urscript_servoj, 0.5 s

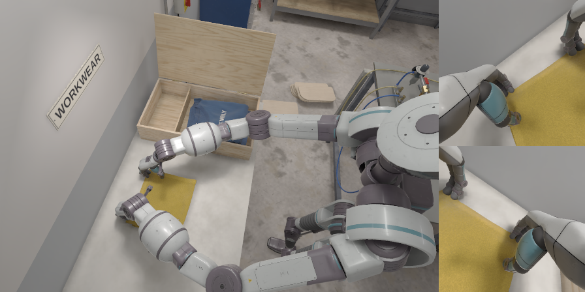R joints 71 11 -66 53 41 -65 37, 878 -1 879, -17 -1 -99, 98 8 -17, 57, tips 21 19 153, 30 97 154, 6 97 154. L joints 72 29 -70 58 55 -62 31, 874 225 880, -22 -1 -98, -98 -1 22, 57, tips 21 -20 153, 30 -97 154, 6 -97 154. Torso joints 559. Base. Camera 459 533 2146, 10 -54 -84, -96 -28 6
servoj([1.2323, 0.1918, -1.1464, 0.9331, 0.7216, -1.1272, 0.6425]) # right
rq_move(133) # right
set_thumb([0.021, 0.019, 0.153]) # right
set_index([0.030, 0.097, 0.154]) # right
set_middle([0.006, 0.097, 0.154]) # right
servoj([1.2600, 0.5046, -1.2175, 1.0173, 0.9590, -1.0770, 0.5400]) # left
rq_move(133) # left
set_thumb([0.021, -0.020, 0.153]) # left
set_index([0.030, -0.097, 0.154]) # left
set_middle([0.006, -0.097, 0.154]) # left
set_torso([0.559])
set_base([0.000, 0.000, 0.0000])

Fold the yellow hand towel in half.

servoj([1.2155, 0.2686, -1.1390, 1.0906, 0.7754, -1.0888, 0.5009]) # right
rq_move(123) # right
set_thumb([0.021, 0.017, 0.153]) # right
set_index([0.030, 0.099, 0.155]) # right
set_middle([0.006, 0.099, 0.154]) # right
servoj([1.2663, 0.5551, -1.2260, 1.1080, 1.0115, -1.0140, 0.3747]) # left
rq_move(122) # left
set_thumb([0.021, -0.017, 0.153]) # left
set_index([0.030, -0.099, 0.155]) # left
set_middle([0.006, -0.099, 0.154]) # left
set_base([0.000, 0.000, -0.0001])
